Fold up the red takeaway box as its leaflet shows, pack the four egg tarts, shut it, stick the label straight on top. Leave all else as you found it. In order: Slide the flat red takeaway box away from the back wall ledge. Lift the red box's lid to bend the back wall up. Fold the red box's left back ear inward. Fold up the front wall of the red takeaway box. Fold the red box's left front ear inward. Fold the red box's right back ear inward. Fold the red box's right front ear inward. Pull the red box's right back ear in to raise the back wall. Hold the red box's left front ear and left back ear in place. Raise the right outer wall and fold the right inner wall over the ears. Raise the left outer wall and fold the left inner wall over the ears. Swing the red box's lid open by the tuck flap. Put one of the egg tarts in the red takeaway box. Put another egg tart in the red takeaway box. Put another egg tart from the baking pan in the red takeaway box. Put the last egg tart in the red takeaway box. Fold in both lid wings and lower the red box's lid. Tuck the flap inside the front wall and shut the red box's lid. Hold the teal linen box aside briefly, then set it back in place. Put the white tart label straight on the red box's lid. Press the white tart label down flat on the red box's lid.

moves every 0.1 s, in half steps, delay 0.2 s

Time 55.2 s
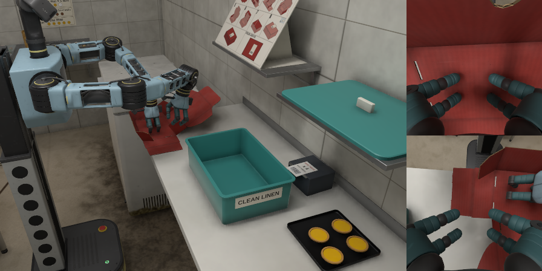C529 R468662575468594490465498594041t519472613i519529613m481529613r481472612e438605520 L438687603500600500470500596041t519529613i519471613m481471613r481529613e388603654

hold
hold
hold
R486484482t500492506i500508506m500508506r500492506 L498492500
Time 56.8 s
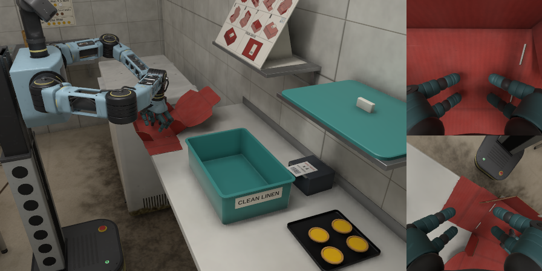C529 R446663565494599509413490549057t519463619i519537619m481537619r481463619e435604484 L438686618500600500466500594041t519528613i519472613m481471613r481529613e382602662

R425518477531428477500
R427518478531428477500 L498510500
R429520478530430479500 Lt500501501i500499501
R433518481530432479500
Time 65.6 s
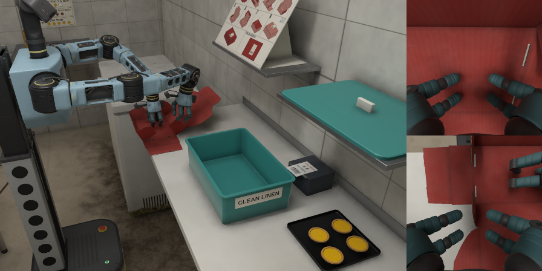C529 R470668590475597494467497594031t519477609i519524610m481524610r481476610e433609537 L438687618500600500466500594041t519529613i519471613m481471613r481529613e382603661

R489526495t500505500i500495500m500495500r500505500 Lt500503502
R491520496t500505500i500495500m500495500r500505500 Lm500498501
Rt500505500i500495500m500495500r500505500
R496506499t500505500i500495500m500495500r500505500
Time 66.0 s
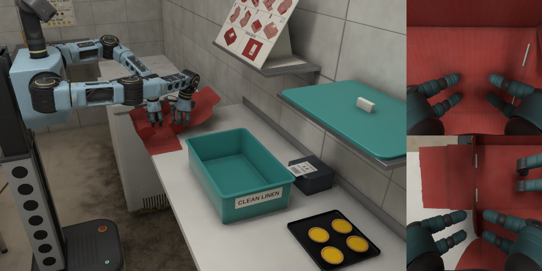C529 R468673589473596492466498594019t519483609i519519609m481519609r481482609e433611536 L438687618500600500466500594041t519529613i519471613m481471613r481529613e382603661

R496504499t500505500i500495500m500495500r500505500 Li500496502
Rt500505500i500495500m500495500r500505500
Rt500505500i500495500m500495500r500505500
R498502500498500501500t500505500i500495500m500495500r500505500
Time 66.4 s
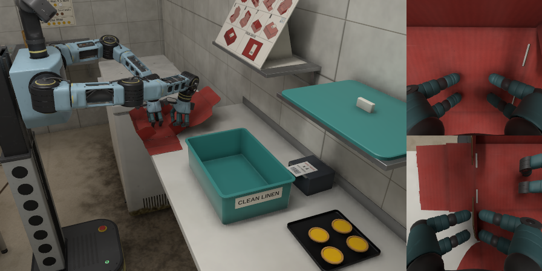C529 R467675589473596492466498594007t519490609i519513609m481513609r481487609e433612536 L438687618500600500466500594041t519529613i519471613m481471613r481529613e382603661

R497502497t500501500i500495500m500500499r500505500
R493502496496500501500t500499500i500495500m500500499r500505500
R489502495497500497500t500502499i500498498m500497498r500501499e505492489
R485502494500500494500t500505497i500497496m500494497r500502497
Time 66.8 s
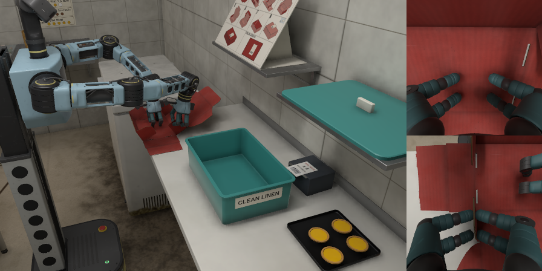C529 R467675589472596492466498594000t519493610i519508610m481511609r481493609e433612536 L438687618500600500466500594041t519529613i519471613m481471613r481529613e382603661

R479502495504500484500t500506495i500495494m500492495r500504495 Li500497501
R475504492508500477500t500505496m500493496
R470508488509500471500r500503498
R466512487513500466500i500495496m500495498
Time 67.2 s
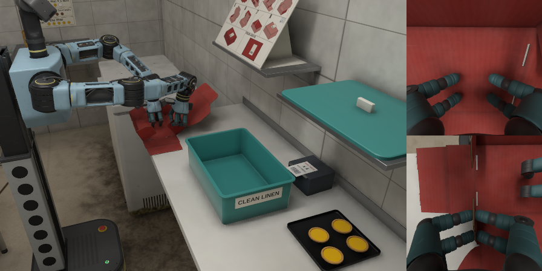C529 R465675589477597491465500594000t519494609i519507608m481508607r481495607e436610529 L438687618500600500466500594041t519528613i519471613m481471613r481529613e382602661

R464518489514500462500m500495499 Lm500499500
R462524488516502461500
R464528489515502463500 Lr500502501
R469530492515500467500i500494495m500496500r500502500
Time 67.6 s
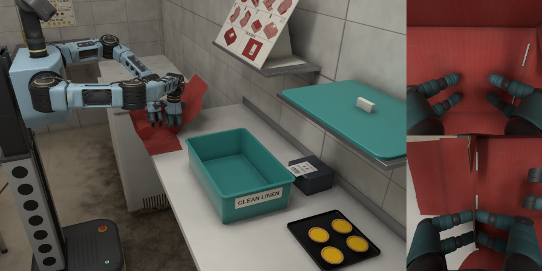C529 R461677588497600498465501594000t519494609i519507608m481508606r481495606e439607516 L438687618500600500466500594041t519529613i519471613m481471613r481529613e382602661

R477526494511500472500
R483524496509500480500
R488518497e500500490
R492516498503500495500t500505496m500497501r500502501
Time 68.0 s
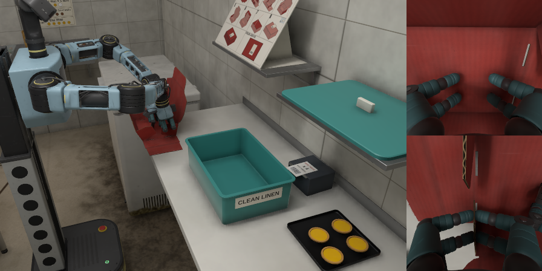C529 R457680587516599505466500594000t519494609i519507608m481508606r481494606e439607510 L438687618500600500466500594041t519529613i519471613m481471613r481529613e382602661

R496512499
hold
hold
hold
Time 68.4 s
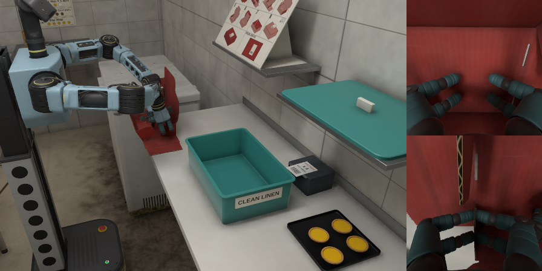C529 R456682586520598508466500594000t519494608i519507608m481508607r481494607e439607509 L438687618500600500466500594041t519529613i519471613m481471613r481529613e382602661

L498484501t500498498i500502498m500502498r500497498
L498454501t500494496i500506496m500503497r500494496
L498414501i500503497r500497497
L492388506500500500500t500498498i500503498m500503498r500498498
